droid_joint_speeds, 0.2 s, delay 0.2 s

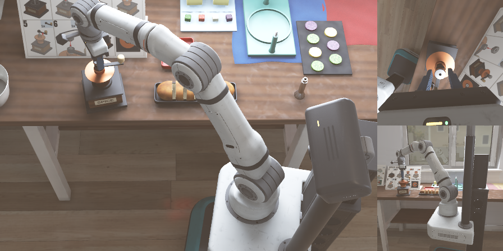R joints 28 30 74 0 76 114, 591 -283 192, 0 0 -100, 62 -79 -1, 38. Torso joints 355. Base. Camera 185 652 1533, 6 -49 -87, -99 -16 2

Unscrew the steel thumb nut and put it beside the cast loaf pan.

[0.00, 0.00, 0.00, 0.00, 0.00, 0.01, 1.00, 0.000, 0.000, 0.000, 0.00]
